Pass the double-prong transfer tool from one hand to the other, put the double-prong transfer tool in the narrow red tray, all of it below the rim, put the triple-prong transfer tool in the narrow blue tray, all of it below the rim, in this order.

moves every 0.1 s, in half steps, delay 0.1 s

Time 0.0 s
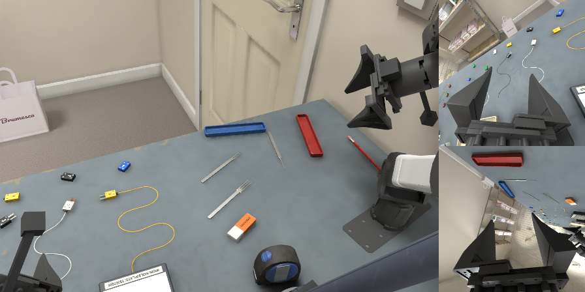C543 R569609396425558532494543410075 L433618319458546578578563505075

hold
L502502504499502504500
L503504508495508512500
L513510519489516519500
L524518531484526528500
L530518539479534534500
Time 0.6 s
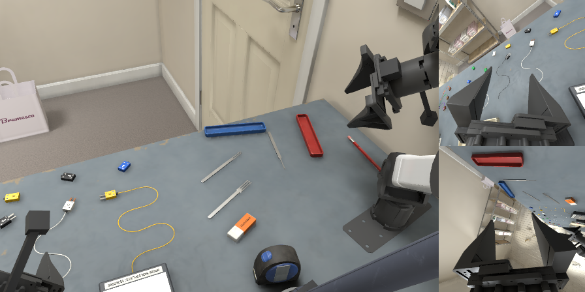C543 R569609396425558532494543410075 L436618321461546580575566498075

L530514542479536540500
L526508541479534543500
L520498541481534547500
L519492543484534549500
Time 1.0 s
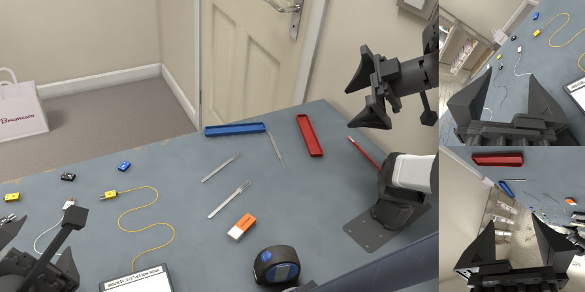C543 R569609396425558532494543410075 L443620327472548583563575478075

L518488544485534551500
L515482547489536553500
L512478550493538554460
L511478552494538556460
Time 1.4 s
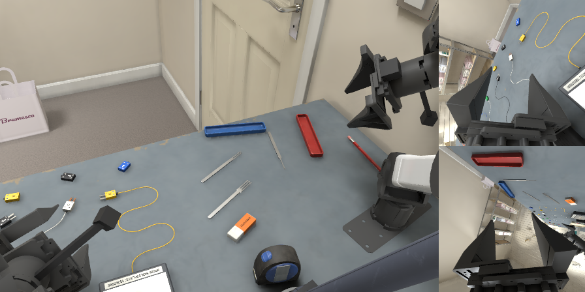C543 R569609396425558532494543410075 L449623333482552584544580460075

L513480553496540554460
L515478553497542556471
L515476553500542555500
L517476551500542555500
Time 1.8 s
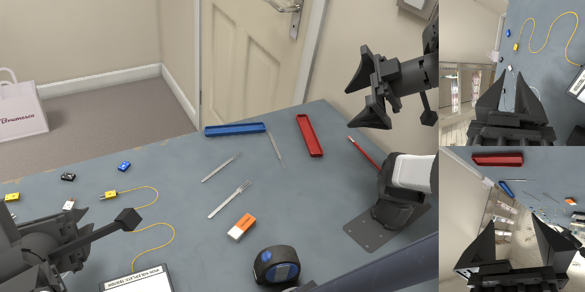C543 R569609396425558532494543410075 L454624339491554584520584449025

L518478552501544554500
L520480551501544554500
L518482552503544552500
L520482554505544552500
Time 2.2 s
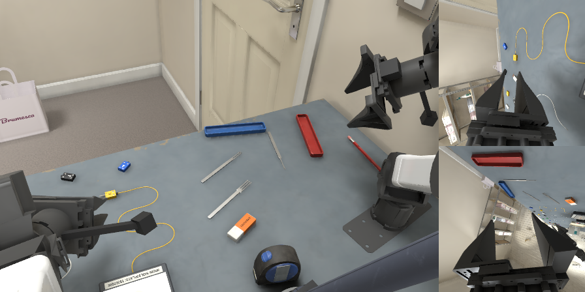C543 R569609396425558532494543410075 L459624345500555583493583445025

L523484554505544552500
L524486555507546551500
L527486555507546551500
L526488556510546550500
